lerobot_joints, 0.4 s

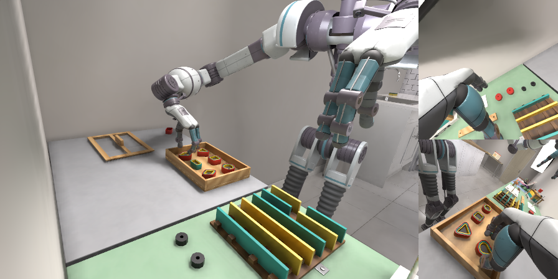R joints 33 61 -34 106 97 -75 -73, 497 -314 64, 0 0 -100, -14 99 0, 50, tips 20 22 153, 34 91 155, 9 92 154. L joints 58 61 -36 128 52 -90 50, 598 279 333, 0 0 -100, -100 0 0, 119, tips 22 14 152, 30 -130 154, 6 -130 154. Torso joints 548. Base. Camera 991 404 416, -61 -72 -34, -78 63 7
{"right_j1.pos": 32.5, "right_j2.pos": 61.1, "right_j3.pos": -34.2, "right_j4.pos": 106.1, "right_j5.pos": 96.7, "right_j6.pos": -75.2, "right_j7.pos": -72.8, "right_grip.pos": 42, "right_thumb_x.pos": 20.2, "right_thumb_y.pos": 21.6, "right_thumb_z.pos": 153.0, "right_index_x.pos": 33.8, "right_index_y.pos": 91.3, "right_index_z.pos": 154.6, "right_middle_x.pos": 8.8, "right_middle_y.pos": 92.0, "right_middle_z.pos": 154.3, "left_j1.pos": 57.7, "left_j2.pos": 60.7, "left_j3.pos": -35.5, "left_j4.pos": 128.0, "left_j5.pos": 52.3, "left_j6.pos": -90.2, "left_j7.pos": 49.6, "left_grip.pos": 100, "left_thumb_x.pos": 21.5, "left_thumb_y.pos": 13.7, "left_thumb_z.pos": 151.9, "left_index_x.pos": 29.9, "left_index_y.pos": -129.6, "left_index_z.pos": 153.6, "left_middle_x.pos": 5.8, "left_middle_y.pos": -130.1, "left_middle_z.pos": 154.5, "t1.pos": 547.6, "forward.pos": 0.0, "left.pos": 0.0, "turn_left.pos": 0.0}

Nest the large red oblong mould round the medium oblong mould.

{"right_j1.pos": 33.5, "right_j2.pos": 62.1, "right_j3.pos": -33.3, "right_j4.pos": 107.7, "right_j5.pos": 98.0, "right_j6.pos": -76.5, "right_j7.pos": -71.1, "right_grip.pos": 41, "right_thumb_x.pos": 21.2, "right_thumb_y.pos": 23.5, "right_thumb_z.pos": 153.0, "right_index_x.pos": 33.8, "right_index_y.pos": 91.9, "right_index_z.pos": 154.6, "right_middle_x.pos": 8.8, "right_middle_y.pos": 92.3, "right_middle_z.pos": 154.3, "left_j1.pos": 57.7, "left_j2.pos": 60.7, "left_j3.pos": -35.6, "left_j4.pos": 128.0, "left_j5.pos": 52.3, "left_j6.pos": -90.2, "left_j7.pos": 49.6, "left_grip.pos": 100, "left_thumb_x.pos": 21.5, "left_thumb_y.pos": 13.6, "left_thumb_z.pos": 151.9, "left_index_x.pos": 29.9, "left_index_y.pos": -129.6, "left_index_z.pos": 153.6, "left_middle_x.pos": 5.8, "left_middle_y.pos": -130.1, "left_middle_z.pos": 154.5, "t1.pos": 547.5, "forward.pos": -0.1, "left.pos": 0.1, "turn_left.pos": 0.0}
